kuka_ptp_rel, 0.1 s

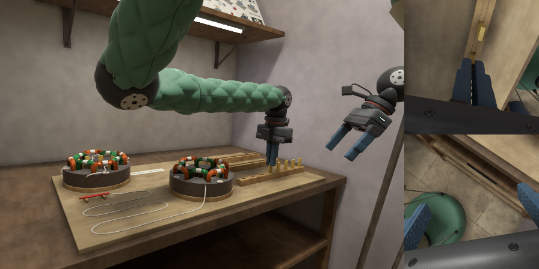R joints -23 22 -3 141 41 -86 -35, 413 -194 995, 27 47 -84, 86 -51 0, 110. L joints 50 14 -82 95 51 -91 0, 619 -148 910, 0 0 -100, -98 -20 0, 4. Torso joints 930. Base. Camera -12 406 1115, 89 -42 -15, -42 -91 6

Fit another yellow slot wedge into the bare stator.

L: PTP_REL {A1 0.39, A2 0.09, A3 0.37, A4 0.81, A5 0.44, A6 -0.81, A7 0.34}
L: GRIP(0.0)
